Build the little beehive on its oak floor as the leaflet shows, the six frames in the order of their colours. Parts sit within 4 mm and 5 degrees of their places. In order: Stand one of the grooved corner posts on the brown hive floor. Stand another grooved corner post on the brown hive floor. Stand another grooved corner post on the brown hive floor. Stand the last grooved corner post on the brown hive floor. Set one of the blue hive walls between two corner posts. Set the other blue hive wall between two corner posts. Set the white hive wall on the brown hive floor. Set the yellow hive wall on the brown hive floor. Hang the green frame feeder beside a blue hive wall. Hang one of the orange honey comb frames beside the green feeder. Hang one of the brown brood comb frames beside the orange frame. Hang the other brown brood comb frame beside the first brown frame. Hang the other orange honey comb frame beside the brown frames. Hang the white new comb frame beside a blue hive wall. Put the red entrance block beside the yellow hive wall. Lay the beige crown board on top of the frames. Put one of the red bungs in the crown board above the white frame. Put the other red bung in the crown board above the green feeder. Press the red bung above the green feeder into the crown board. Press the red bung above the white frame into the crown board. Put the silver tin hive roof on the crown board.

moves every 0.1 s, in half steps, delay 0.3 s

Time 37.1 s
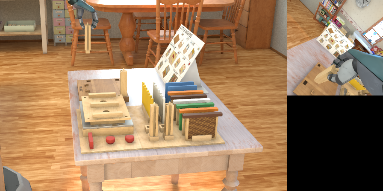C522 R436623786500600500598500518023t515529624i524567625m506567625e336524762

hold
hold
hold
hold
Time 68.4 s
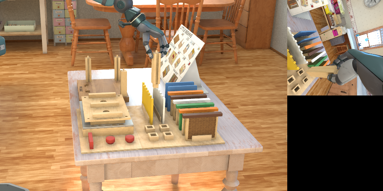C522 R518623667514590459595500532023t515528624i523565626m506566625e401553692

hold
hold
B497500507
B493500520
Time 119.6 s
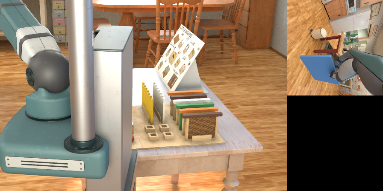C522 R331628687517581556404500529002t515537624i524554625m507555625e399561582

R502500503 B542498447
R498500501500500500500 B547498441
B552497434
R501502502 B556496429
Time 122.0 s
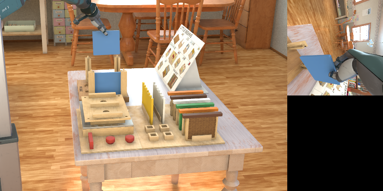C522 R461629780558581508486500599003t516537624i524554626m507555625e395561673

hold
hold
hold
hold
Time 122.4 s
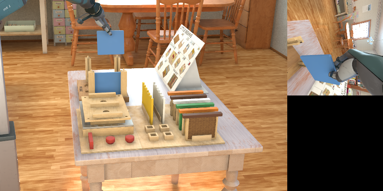C522 R464629782559581507488500599002t516537624i524554626m507555625e396561677

hold
hold
hold
hold
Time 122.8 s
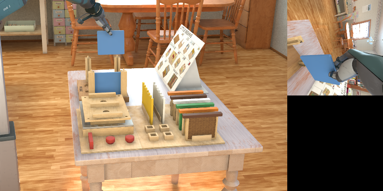C522 R465629781559581507489500599002t516537624i524554626m507555625e396561677

R476498518503496498500 B500500500
R452498536505492497500
R446504537505490497500
R457514530505492497500
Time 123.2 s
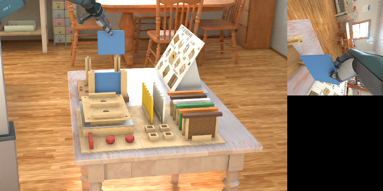C522 R465629781559581507489500599002t516537624i524554626m507555625e396561677

R476524515
R490530506
R497522502
hold
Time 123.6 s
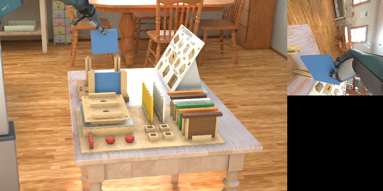C522 R456630788560579513483497598002t516537624i524554626m507555625e392562679

hold
hold
R500502500
R498506501499498498500
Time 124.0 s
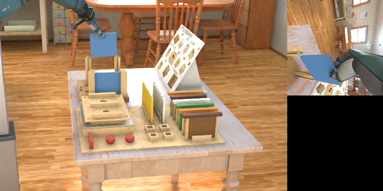C522 R455634789560579514482496598002t516537624i524554626m507555625e392564680

R498510501
R497510502
R493506504
R489502505500498500500
R492500505
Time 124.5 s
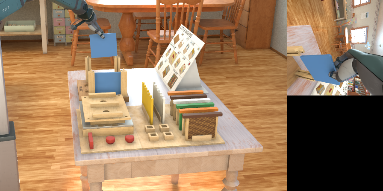C522 R455635789560578514482497598002t516537624i524554626m507555625e392564680

R495498508
R498498508
R497498509
R493498504500498500500
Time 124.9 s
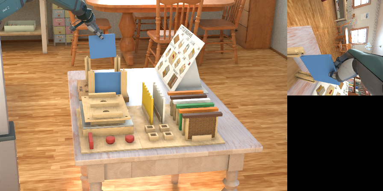C522 R453636790560578514481497598002t516537624i524554626m507555625e392565681

R490500499
R490500495
R490500495
R493502497
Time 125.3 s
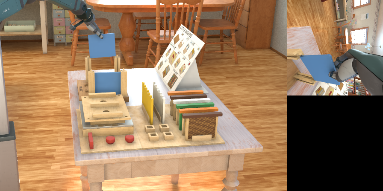C522 R452636792560579515480497598002t516537624i524554626m507555625e391566681

R496508498
R500510500
R500510500
R506508498
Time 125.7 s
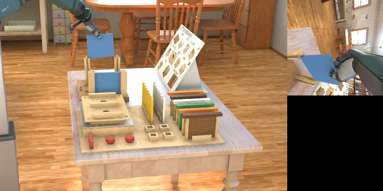C522 R451636791560579515480497598002t516537624i524554626m507555625e391564681

R509504496
R507504500
R502504503500500500500m498493497
R499504506
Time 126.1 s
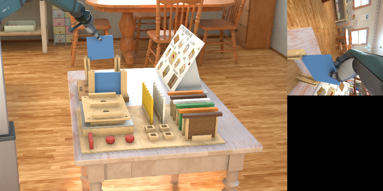C522 R451639791560579515480497598002t516537624i524554626m507555625e391565681

R499504506
R501506502
R502506499
R502508496
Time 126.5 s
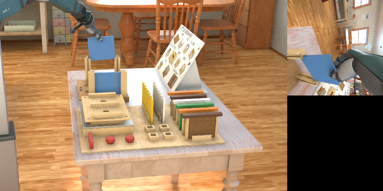C522 R452639791560579515480497598003t516537624i524554626m506555626e391567682

R503508498
R502504499
hold
hold
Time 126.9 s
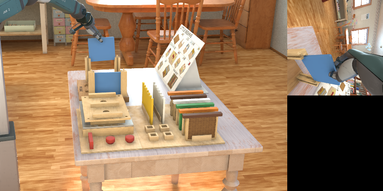C522 R452641791560579515480497598003t516537624i524554626m506555626e392568682

R502516499499502503500
R504536500500504504500
R507550500499504506500
R506552501500504504500
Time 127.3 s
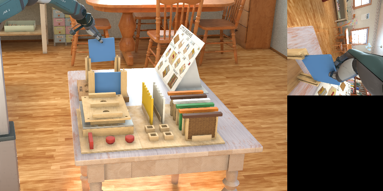C522 R452642791560579514480497598003t516537624i524555626m506555626e392569682

R504556500500504504500
R502558499
R502558499
R500554500
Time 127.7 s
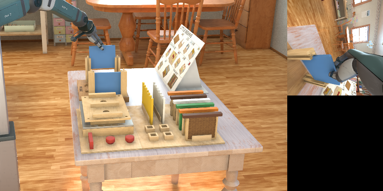C522 R453652791557581512483497599003t516537624i524554626m506555626e393576683

R500546500
R500534500
R500518500t503519493i497488495
hold
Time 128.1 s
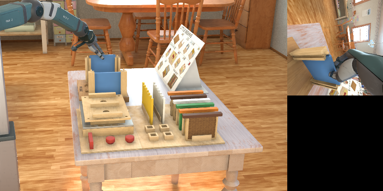C522 R454664791557581512484497599003t516537624i524554626m506555626e394585685

hold
Rt502515495i497491497m500494498
Rt501505498i499497499m500498499
Rt500499500i500501500m500501500
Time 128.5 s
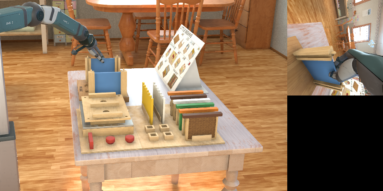C522 R454668791557581512484497599003t515537624i525554626m506555626e394589685

Rt500497500i500503500m500503500
Rt500496500i500505500m500505500
Rt500493500i501510500m500508500
Rt500496500i500507499m500505499
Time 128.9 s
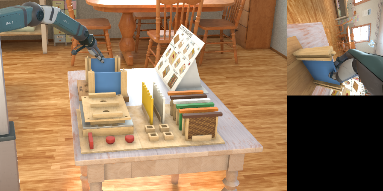C522 R454668791557581512484497599006t515535624i524556626m506556626e394589685

Ri500504499
R500498500i499500500
R500484500
R500466500m501500500
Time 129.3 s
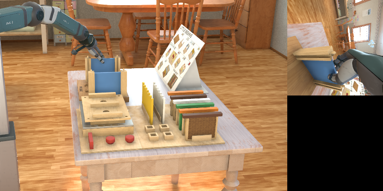C522 R454668791557581512484497599019t515530624i525564625m506563625e394589685

R500444500
R504434495
R524434482499506503500
R548446467500514507500
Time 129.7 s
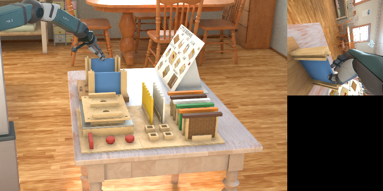C522 R454663791557581512484497599019t515530624i524563626m506563625e394586685

R570468453501520509500
R582490443502522511500
R587500435502524511500
R586502431502524511500
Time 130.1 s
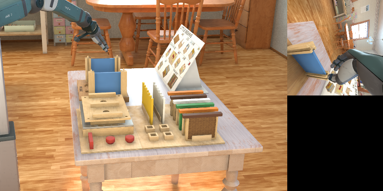C522 R460650787555583509490496599018t515530624i524563626m507563625e395576682

R587502428502524511500
R584500427504524509500
R582500424504526509500
R580500420504526509500
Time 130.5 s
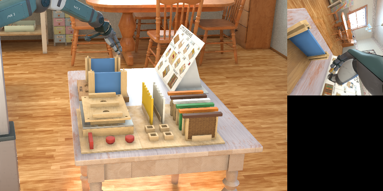C522 R478650773549587501508494599018t515530624i524563626m507563625e403574677

R576500418504524509500
R575500416504524509500
R571500414504526509500
R570500412504526509500
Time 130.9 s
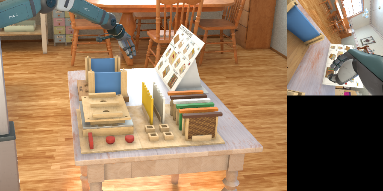C522 R494651756543590495527493596018t515530624i524563626m507563625e410573671

R567500412504526509500
R563502410505526508500
R561502406505526508500
R560500405505526508500
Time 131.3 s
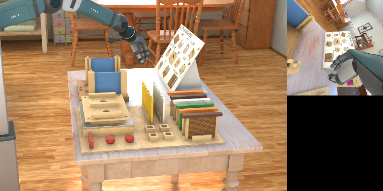C522 R509651738535593491545492589018t515530624i524563626m507563625e417572663

R557498404505526508500
R554498403505526508500
R551498401505526508500
R548500398505526508500
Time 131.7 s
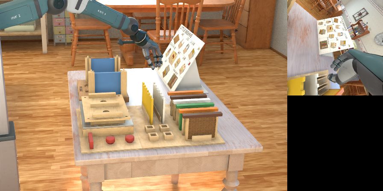C522 R521651719526596489562492578018t515530624i524563626m507563625e423571655

R545500395505526508500
R542500395507526507500
R539498394506526506500
R536498394507526507500
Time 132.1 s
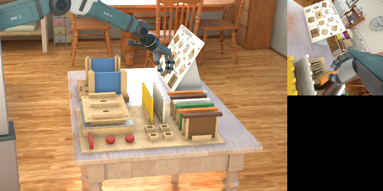C522 R531651698518598489576494565018t515530624i524563626m507563625e428570647

R532498391507528507500
R530500391507528507500
R525500391506526506500
R524498389506526506500
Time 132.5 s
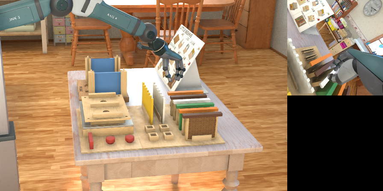C522 R539651676511599491588495548018t515530624i524563626m507563625e431569638

R521498389508528505500
R516498388509528506500
R513498387509528506500
R509498395506526506500
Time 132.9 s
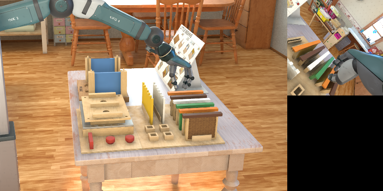C522 R544651654505600495595497530018t515530624i524563626m507563625e434568628

R505500433504516502500
R502500473
hold
hold
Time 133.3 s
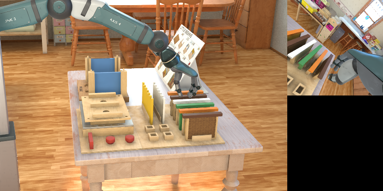C522 R546651632500600500599500510018t515530624i524563626m507563625e435567618

hold
hold
B503500501
B513500503
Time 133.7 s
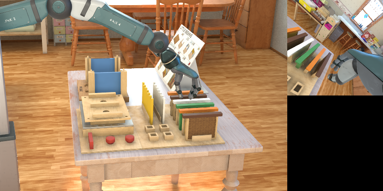C522 R546651631500600500600500509018t515530624i524563626m507563625e435567617

B527500507
B541500512
B552501516
B559501517
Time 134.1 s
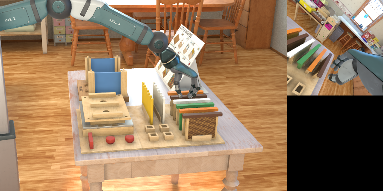C522 R545651634500600500600500510018t515530624i524563626m507563625e435567619

B562501516
B560501515
B555501515
B547501512
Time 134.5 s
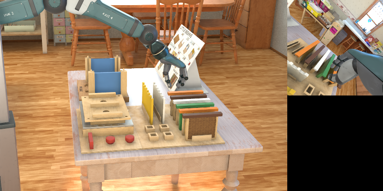C522 R536651664500600500599500514018t515530624i524563626m507563625e427567641

B536501509
B522500505
hold
hold
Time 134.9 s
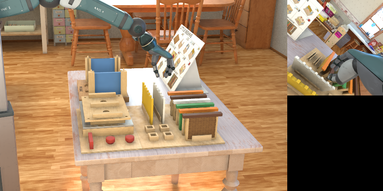C522 R525651692500600500598500518018t515530624i524563626m507563625e417567666

hold
hold
hold
hold
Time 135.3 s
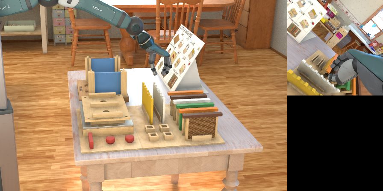C522 R524651696500600500598500519018t515530624i524563626m507563625e415567672

R501538497t500502500i500498500m500499500
R500576500t500504499i500497499
R500586500t500501500i500499500m499500500
R500572500t501506499i499496499m499497499
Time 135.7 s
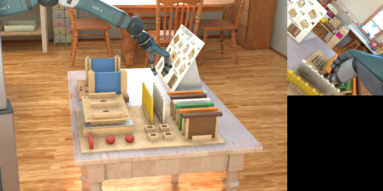C522 R524651696500600500598500519018t515530624i524563626m507563625e415567672

R499556498t500498500i500501500m500501500
R498542501t500504499i500498499m500498499
R500524500t500498501i501502501m500501501
Rm500500501
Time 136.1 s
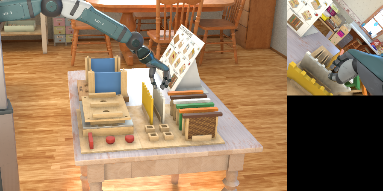C522 R524668696500600500598500519012t515534624i523560625m506561625e417577672

hold
Rt500499500
Rt500505500i500493500m500495500
hold
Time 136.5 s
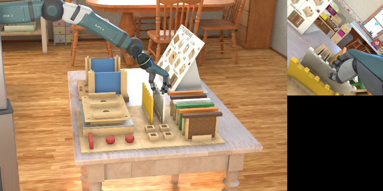C522 R524672696500600500598500519014t515533624i524562626m506562625e418581672

Ri499492499m500494500
Rt500505500i499493499m500494500
Rt500500499i499498499m500494499
Rt500503499i499497499m500499499
Rt501511497i499495498m500497498
